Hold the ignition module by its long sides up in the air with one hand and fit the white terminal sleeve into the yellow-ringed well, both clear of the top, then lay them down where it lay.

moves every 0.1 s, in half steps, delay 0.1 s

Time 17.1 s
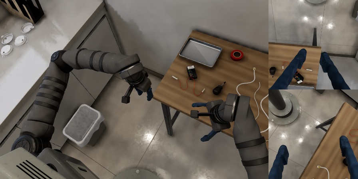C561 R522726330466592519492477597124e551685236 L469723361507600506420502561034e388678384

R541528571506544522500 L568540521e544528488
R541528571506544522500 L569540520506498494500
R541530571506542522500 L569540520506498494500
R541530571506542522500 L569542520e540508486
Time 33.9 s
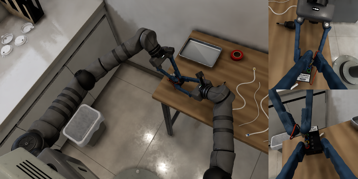C561 R505756391437550559568500573039e528721270 L504742387550574455433500426004e399707378

hold
hold
L500508500499498498500
L500514500
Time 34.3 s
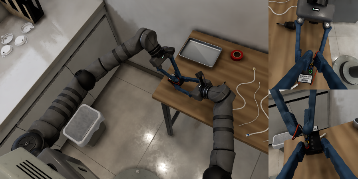C561 R505756390436550558567500574039e528721271 L504742387550574455433500426004e399707378

L498520501497496499500
L497520499497496499500
L497516499
hold
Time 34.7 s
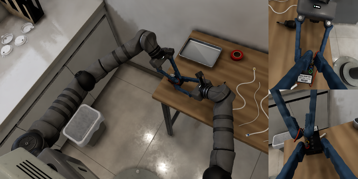C561 R505756390436550558567500574039e528721271 L504744387551573455434499425004e398709378

L500504500
hold
hold
L500502500
L501504502
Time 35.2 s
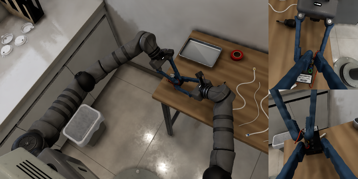C561 R505756390436550558567500574039e528721271 L504746387551573455435499424004e397710378

L501508502
R500500500 L501512502
L500516500
L500516500
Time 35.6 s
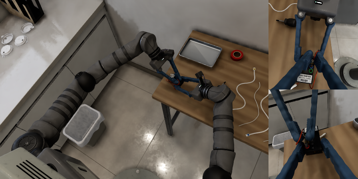C561 R505756390436550558567500574039e528721271 L504747387551573455435499424004e397710377

L500514500
L500508500
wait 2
L500512500
L499520498
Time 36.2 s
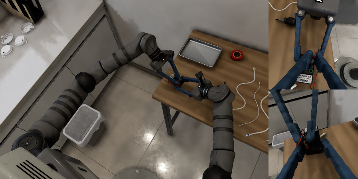C561 R505756390436550558567500574039e528721271 L504748387551573455435499424004e397711377

L499526498
L498532497
L498536497
L498538497
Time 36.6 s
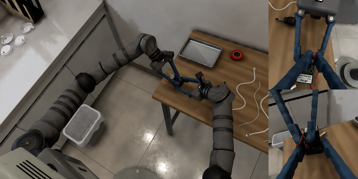C561 R505757390436551558567499574039e528721271 L504750387552573455435499424004e397712377

L498534497
L500528496
hold
hold
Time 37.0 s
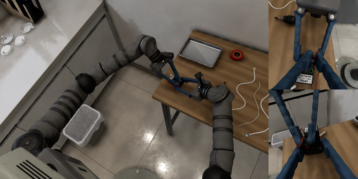C561 R505757390437551558567499574039e528721271 L504751387552573455435500424004e397713377

hold
L501512497
R500484500500500504500 L501498497
L502484499e506496499
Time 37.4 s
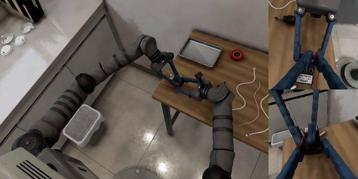C561 R505757390436551558567499574039e528721271 L504751387552573455435500424004e397712377

L502476499
L502482499
L503488498
hold
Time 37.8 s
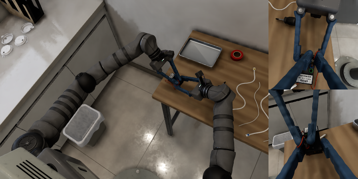C561 R504754391435549558567499574039e528720271 L504748387551574455435499424004e398711377

hold
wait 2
L500496500499500498510
L500496500499500498509
hold
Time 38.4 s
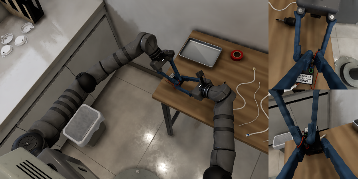C561 R505754390435549558567500574039e528720271 L504748387551573455435499424004e398711377

hold
L500498500
hold
hold
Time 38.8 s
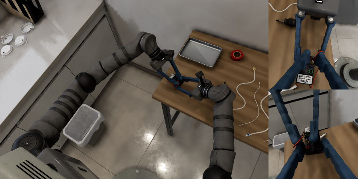C561 R505755390435549558567500574039e528721271 L504747387552573455435499424015e398711377

hold
R500502500
hold
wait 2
L492494507
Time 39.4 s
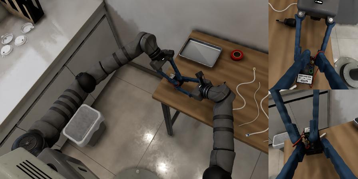C561 R505756390436550558567500574039e528721271 L504747387552573455435499424015e398711377

L481486515
L468474528
R501500502 L454464540
R508500507500508500500 L440450553
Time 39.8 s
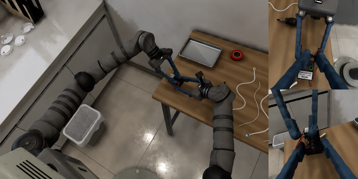C561 R505756390436550558567500574039e528721271 L502746389552573455435499424015e396710378

R516502512500516500500 L431444561
R526504522500528500500 L433446557
R535504528500536500500 L446456547
R540502533500542500500 L466472529
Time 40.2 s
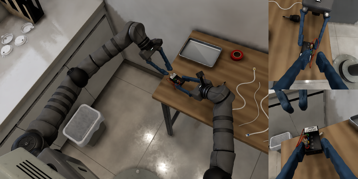C561 R507756392440550562572500569039e528722270 L492737398552573455435499424015e389704382

R542504533500544500500 L483486514
R544504532500544500500
R542504533502544499500
R542504533502544499500
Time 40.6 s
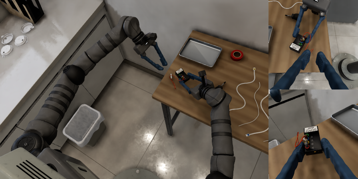C561 R513757397457551575587501550039e529724266 L487734401552573455435499424015e387702383

R542504533502544499500
R544504532500544500500
R541510532500542500500
R530526524500534500500
